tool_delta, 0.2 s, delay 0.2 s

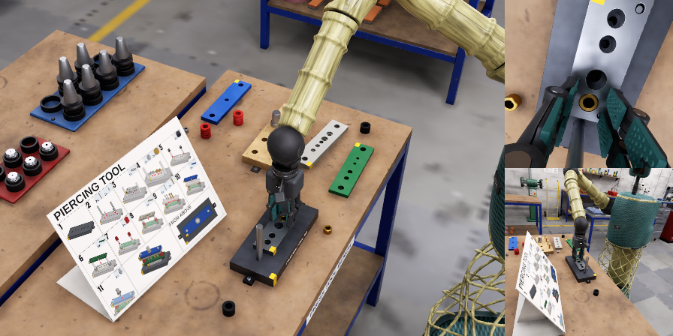R 77 1322 1242, 1 100 0, -88 1 47, 34. Base. Camera 1387, 0 68 73, 100 0 0

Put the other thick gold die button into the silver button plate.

R501500494500500500509 B500500500
